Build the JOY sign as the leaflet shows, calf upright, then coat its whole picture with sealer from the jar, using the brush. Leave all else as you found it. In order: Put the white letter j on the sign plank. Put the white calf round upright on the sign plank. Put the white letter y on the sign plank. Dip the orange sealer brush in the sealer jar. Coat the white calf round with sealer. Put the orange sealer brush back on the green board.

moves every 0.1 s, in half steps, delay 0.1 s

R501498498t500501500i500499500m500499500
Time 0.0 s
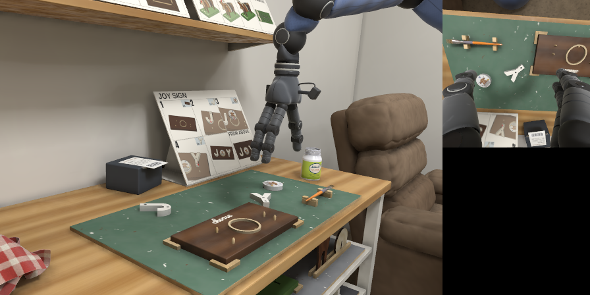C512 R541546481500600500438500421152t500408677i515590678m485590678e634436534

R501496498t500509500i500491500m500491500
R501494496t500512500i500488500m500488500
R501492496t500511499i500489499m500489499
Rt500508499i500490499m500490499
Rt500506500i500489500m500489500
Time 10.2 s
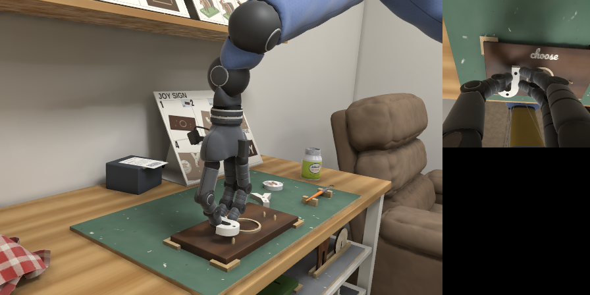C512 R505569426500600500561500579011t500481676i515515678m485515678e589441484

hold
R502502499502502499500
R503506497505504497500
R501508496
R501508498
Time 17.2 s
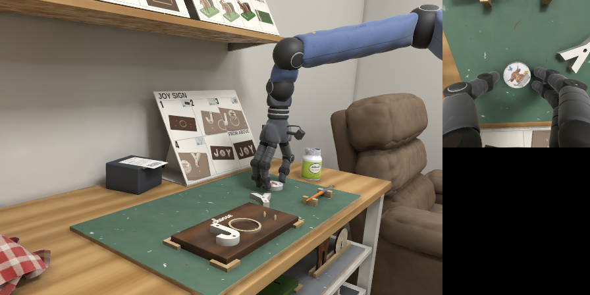C512 R545577520500600500430500428066t500455677i515544678m485544678e648463536

Rt500505500i500494500m500495500
Rt500505500i500494500m500495500
Rt500505500i500494500m500495500
Rt500505500i500494500m500495500
Rt500500499i500499500m500499500
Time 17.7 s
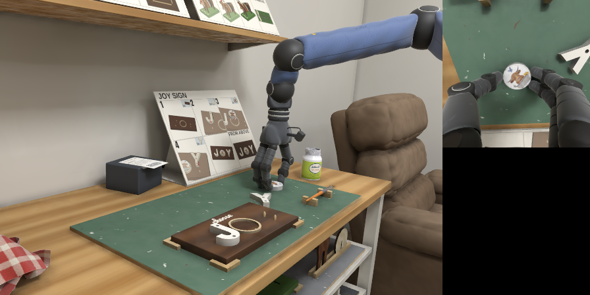C512 R545578520500600500430500428052t500462677i515537679m485537678e648463536

R501496498t500505499i500495499m500496499
R501490498t500511497i500491497m500493498
R499482496t500516497i500488497m500490498e503492497
R496470491500494500500t500515496e500486494
R495460482500486500500m500490498e496480491
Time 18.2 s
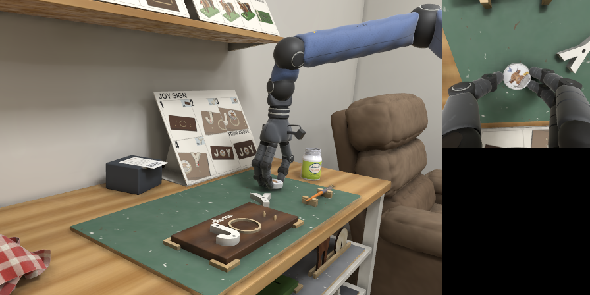C512 R545576519500600500431500428049t500463676i515535678m485535678e648462535

R486454461500472500500e488472484
R479456436500456500500e475468478
R472464415502438501500e460468472
R466478399500426500500e449470469
R464490392500420500500e441474465
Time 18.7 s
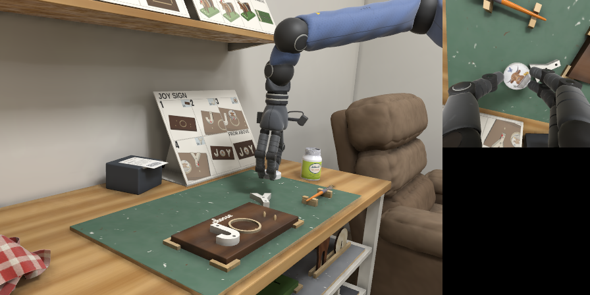C512 R539565503500600500466500406049t500464676i515535678m485535678e643453530

R463494388500416500500e436476461
R463496388500418500500e434480461
R463498390498420499500e437482459
R464498392498418499500e436482455
R463498388499416502500e435480450
